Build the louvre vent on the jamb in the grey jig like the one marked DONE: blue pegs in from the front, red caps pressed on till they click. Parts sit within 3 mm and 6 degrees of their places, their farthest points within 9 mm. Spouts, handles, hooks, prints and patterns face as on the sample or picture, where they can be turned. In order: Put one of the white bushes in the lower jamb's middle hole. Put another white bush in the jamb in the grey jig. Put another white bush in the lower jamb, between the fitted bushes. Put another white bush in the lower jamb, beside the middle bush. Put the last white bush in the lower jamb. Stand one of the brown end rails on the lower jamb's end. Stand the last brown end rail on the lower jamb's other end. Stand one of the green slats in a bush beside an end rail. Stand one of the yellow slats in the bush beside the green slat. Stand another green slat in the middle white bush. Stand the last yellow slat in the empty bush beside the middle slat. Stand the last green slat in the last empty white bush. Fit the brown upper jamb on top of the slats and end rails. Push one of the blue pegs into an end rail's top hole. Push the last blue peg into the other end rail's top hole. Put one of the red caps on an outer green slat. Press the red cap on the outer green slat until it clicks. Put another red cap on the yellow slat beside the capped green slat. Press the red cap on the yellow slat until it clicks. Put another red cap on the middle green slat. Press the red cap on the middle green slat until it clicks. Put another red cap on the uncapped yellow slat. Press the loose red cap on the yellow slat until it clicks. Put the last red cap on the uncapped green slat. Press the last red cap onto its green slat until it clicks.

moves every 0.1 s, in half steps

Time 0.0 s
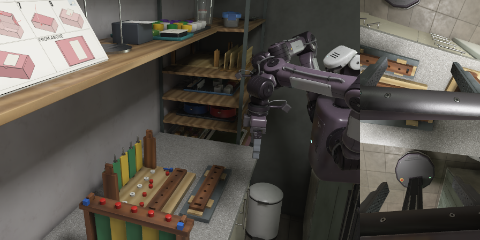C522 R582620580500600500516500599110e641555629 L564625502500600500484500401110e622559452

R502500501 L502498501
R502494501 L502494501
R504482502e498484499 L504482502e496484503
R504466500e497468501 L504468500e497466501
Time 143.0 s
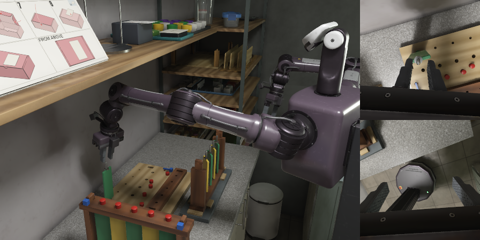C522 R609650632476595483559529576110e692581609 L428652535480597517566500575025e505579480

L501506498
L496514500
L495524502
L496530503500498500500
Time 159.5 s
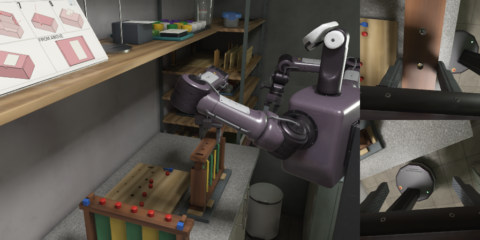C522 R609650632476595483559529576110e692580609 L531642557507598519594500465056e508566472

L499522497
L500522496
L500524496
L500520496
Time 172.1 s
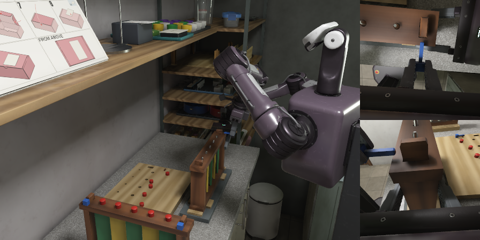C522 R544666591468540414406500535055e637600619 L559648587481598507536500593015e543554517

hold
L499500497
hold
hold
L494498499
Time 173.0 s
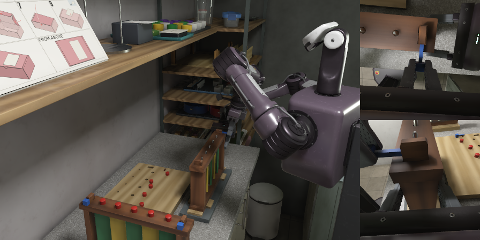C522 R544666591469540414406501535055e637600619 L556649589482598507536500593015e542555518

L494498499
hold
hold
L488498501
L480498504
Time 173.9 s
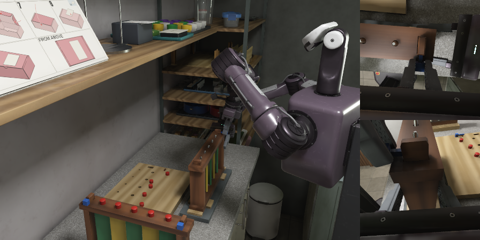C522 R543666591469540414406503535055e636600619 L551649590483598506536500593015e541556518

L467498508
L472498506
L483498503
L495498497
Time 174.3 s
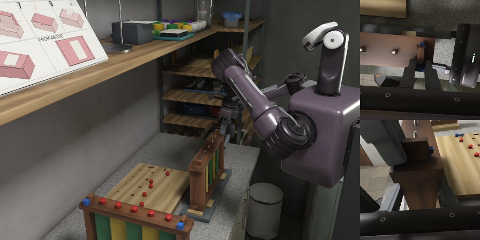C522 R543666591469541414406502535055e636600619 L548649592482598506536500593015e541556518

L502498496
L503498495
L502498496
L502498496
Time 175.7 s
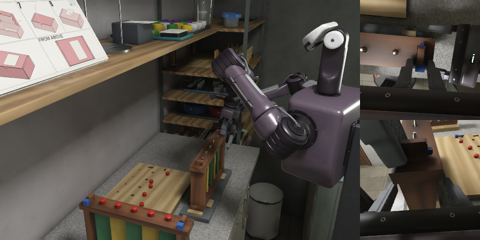C522 R544666591468540414406500535078e638600619 L549648591481598507536500593024e541556518

R513494529 L498468495
R520486550505500498500 L487460485499500497500
R525472559508500497460 L470460474499500497506e487478471
R515444541511500496460 L445476457499500497500e469482458
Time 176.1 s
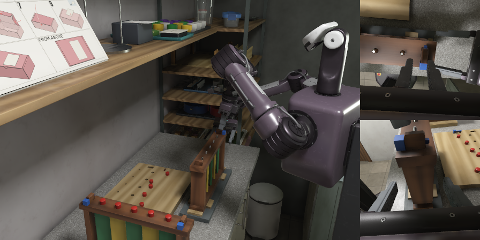C522 R548663602468544416406500535078e639595620 L546641589482598507536500593024e540552513

R506418514513500495460 L424494441e451492449
R500404496514500494500 L415502434499500497500e447498445
R494402479514500494500 L415502434498500495500e452502443
R486418455517500493462e501438485 L418502435e458504444
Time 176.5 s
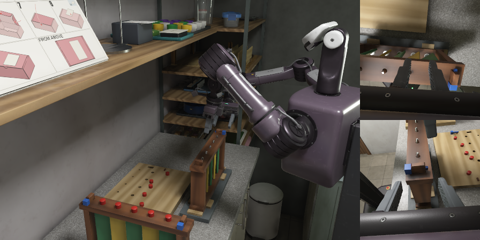C522 R548643602470554421407500536054e643581619 L527641576485599506536500593030e528550499

R477440433519500494500 L419502438499500497500e464504447
R470468416519498494500 L417506437497498496500e467506448
R464492405517498493500 L418510435497498496500
R462502401514500494500 L421520434498500495500e462524450
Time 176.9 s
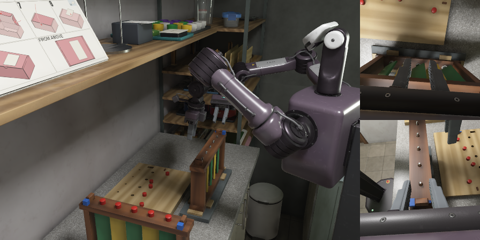C522 R542635585474566430406500535030e640572615 L509642562488599504535500594030e521551486

R464504400513500495500 L424532433e459536453
R464504400513500495500 L432544435497500496500e462540459
R466504401513500495500 L440552437497500496500e460550463
R466504401511500496500 L443558439499500497500e465552463
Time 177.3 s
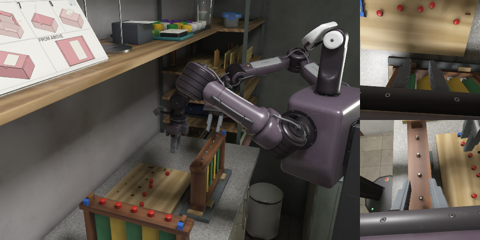C522 R534636566476573436406500535030e629570611 L495650550491600503536500593030e512560475

R467506404511500496500 L445560440499500497500e468556464
R468518411508500497500 L445560440499500497500e473554469
R472530421505500498500 L445562440497500496500e477554471
R483534445 L444562441497500496500e481552475
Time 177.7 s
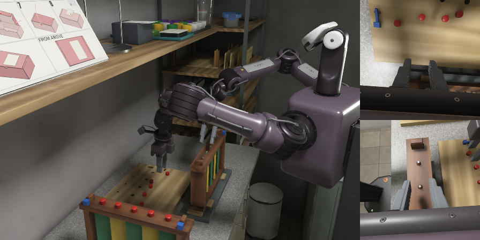C522 R525641543479579442406501535030e616570604 L480666534495600502536500593030e506572466

R492528471 L446560442499500497500e484554474
R500514491 L448558443499500497500e486554478
R505504498 L449560441e489550486
L450560444498500499500e492548489
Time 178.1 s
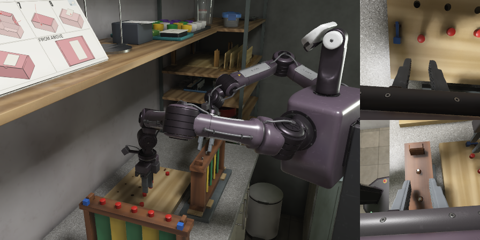C522 R524645539479579442406501535030e613572603 L467680521497600501536500593030e503583459

L450554447e493546496
L462540459501498498500
L477524473
L493510488500500500500
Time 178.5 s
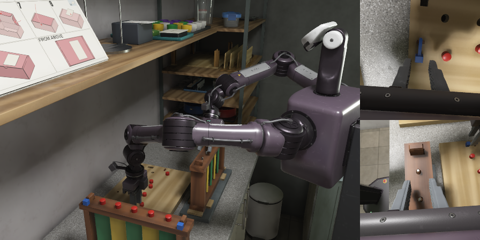C522 R524645539479579442406501535030e613572603 L458690512499600501535500594030e502590457

hold
hold
hold
hold
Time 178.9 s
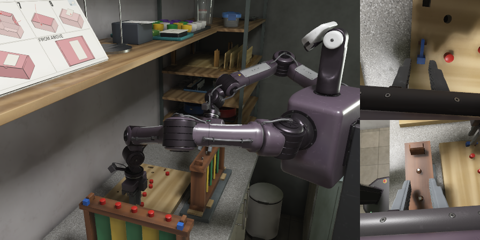C522 R524645539479579442406501535030e613572603 L458690512499600501535500594030e502590457

hold
R504498500 L505498503
R506498501 L507496504
hold
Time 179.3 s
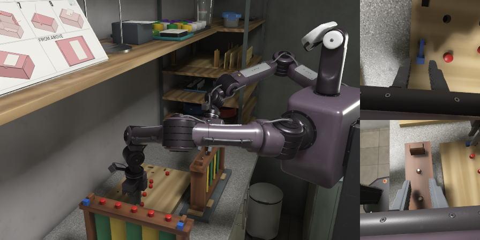C522 R524645539479579442406501535030e613572603 L458690512499600501535500594030e502590458

R506500501
R504500500
hold
L503502499
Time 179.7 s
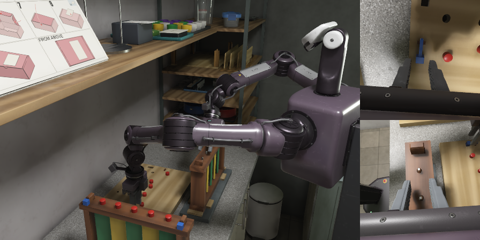C522 R524645539479579442406501535030e613572603 L459690512499600501535500594030e502590458

L504510500
L504518500e497518510
L503524499e497526510
L503528499
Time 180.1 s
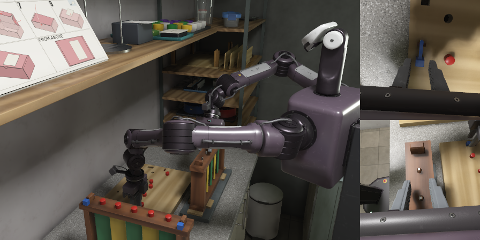C522 R524645539479579442406501535030e613573603 L459694512499600501535500594030e502593458

L503524499
L503514499
L504506500
hold
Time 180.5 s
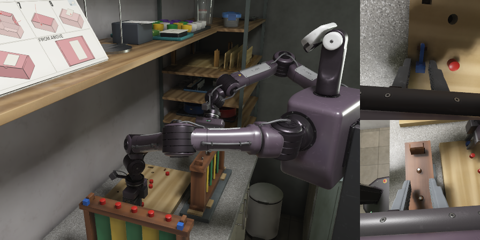C522 R524645539479579442406501535030e613573603 L458698512499600501535500594030e501595459

hold
L503496499500502500470
hold
hold
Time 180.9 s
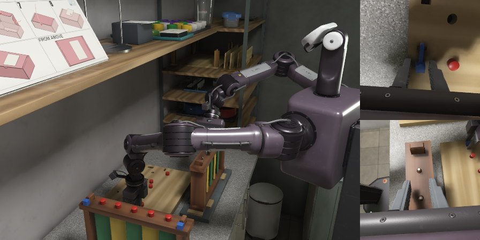C522 R524645539479579442406501535030e613573603 L458698512499600501536500593030e501595459

L504498500
hold
hold
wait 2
R504506500 L503482499
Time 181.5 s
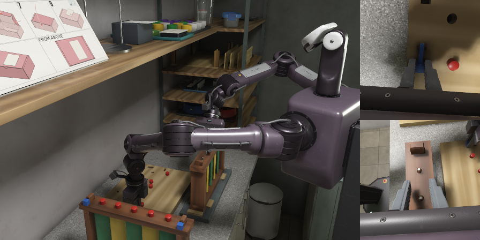C522 R524645539479579442406501535030e613573603 L459698512499600501536500593015e501595459

R504516497 L504460500
R504522497 L516434508
R504522497 L528414516
R505520498 L541408525498498499500
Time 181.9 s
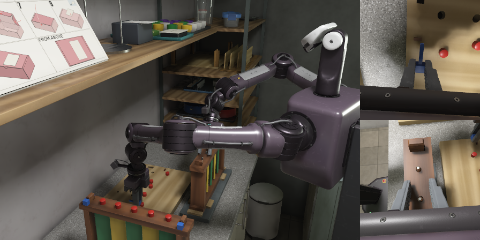C522 R524649539478579442406500535030e612575604 L461685514499600501536500593015e502590456

R505526498 L551410532
R505524498 L557414534e505450516
R505522498 L554416535499500497500e509440518
R505520498 L554416535499500497500e514436522
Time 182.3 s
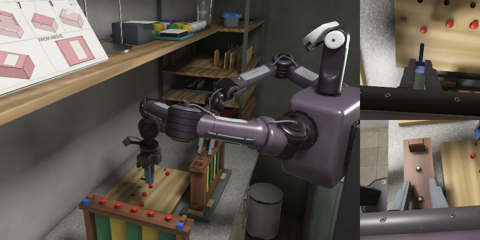C522 R524649539478578441406500535030e612575604 L471668520499600500535500593015e504580456

L557416534e517436524
L560414532499500497500e523434522
L566420524e527434518
L579434512e530440503
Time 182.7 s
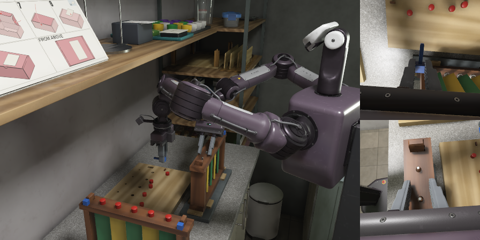C522 R524649539478578441406500535030e612575604 L486647528500600500535500594015e509565459

L590450498e526454488
L597468483e519474476
R505520498 L601484472e518480469
L602496465e516488468
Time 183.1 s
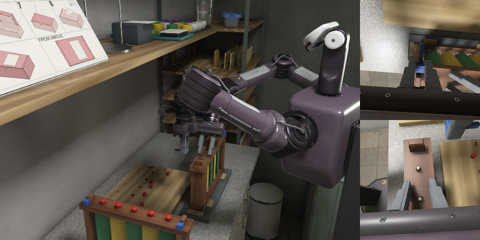C522 R524649539478578441406500535030e612575604 L504640526500600500535500594015e514557452

L601502463e509500469
L598504464e504506473
L590508466
L562524477
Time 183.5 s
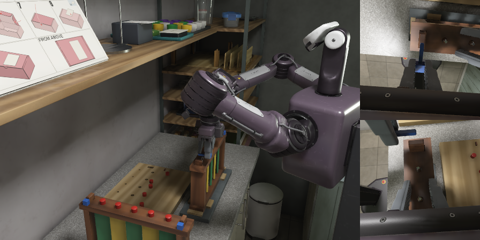C522 R524649539478578441406500535030e612575604 L528640517500600500535500594015e516558445

L531538491
L510536498
L499526502
L497516501
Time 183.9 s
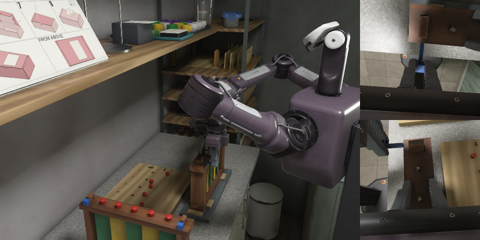C522 R524649539478578441406500535030e612575604 L532648516501600499535500594015e514561447

L497508501
L500502500
hold
hold
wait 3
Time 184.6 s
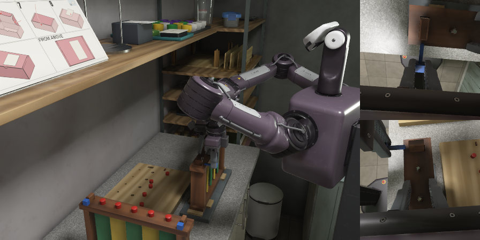C522 R524649539478578441406500535030e612575604 L532649516501600500535500594015e513561447

L499500502
hold
hold
L501500498
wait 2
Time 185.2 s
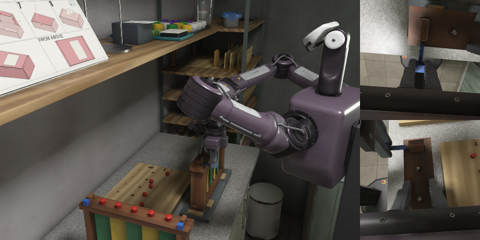C522 R524649539478578441406500535030e612575604 L531649516501600500535500594015e513561447

L495500502
L489500504
L487500505
L487500503
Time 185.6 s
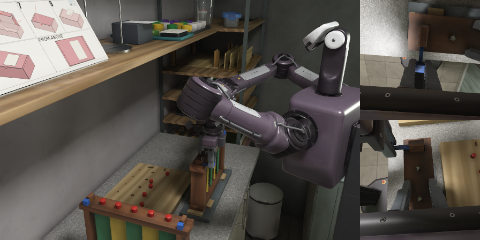C522 R524649539478578441406500535030e612575604 L529649517501600500536500593015e513561447

L492500503
hold
hold
L485498504
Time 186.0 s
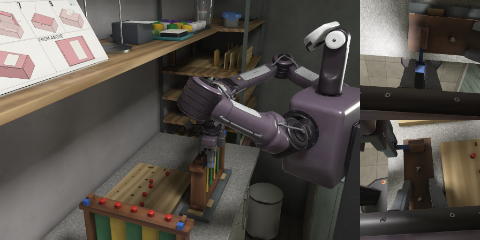C522 R524649539478578441406500535030e612575603 L529649517501600500536500593015e513562447

L473498509e503494508
L467500513
L464500514
R508520497504500497500 L465500512
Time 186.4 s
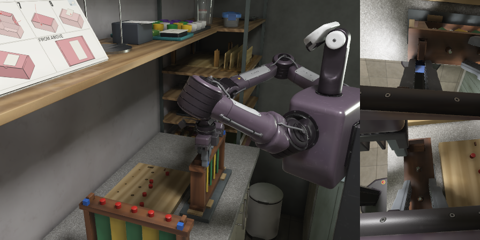C522 R524649539477578441406499535030e611575603 L523649519502600499536500593015e513561448

L468500511
L484500505
L500502500
L504502497
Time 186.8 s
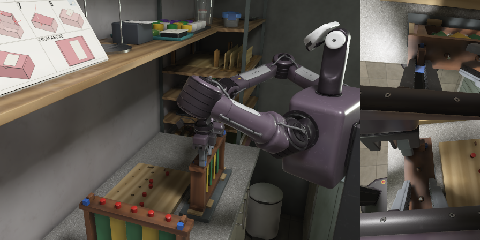C522 R524649539478578442406500535030e612575603 L522649520501600500536500593015e513561449

L504500497
hold
hold
L500500500498500499510
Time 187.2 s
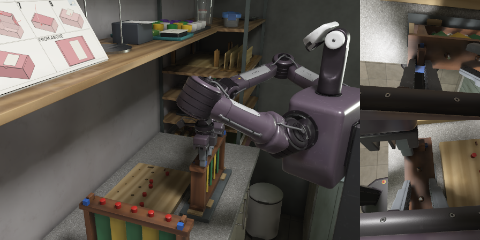C522 R524649539478578442406500535030e612575604 L522649520501600500536500593015e513561448

L500500500498500499509
L500500500500500500500
hold
hold
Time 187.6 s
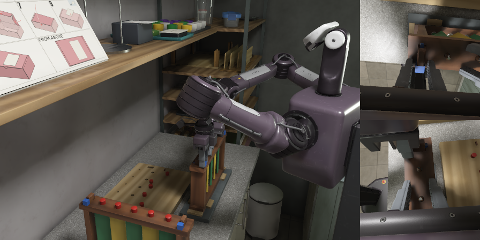C522 R524649539478578442406500535030e612575604 L522649520501600499536500593024e513561449

hold
R504512500 L503492499
R504496500503502499500 L503478499502502501500
R506472505503506499500 L493466501501504503500
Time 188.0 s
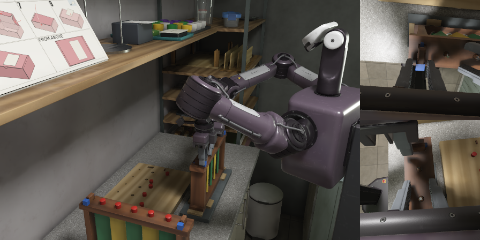C522 R524648539478579442407500536030e612575604 L521646520501600500536500593024e513561448

R514442513500508500500e526470506 L481458502503506504500
R532442534500510500500 L459464507504508506508
R553462555500512500500 L431486509504510506500e502494505
R565484572500512500500 L412504512504514506500e497498510
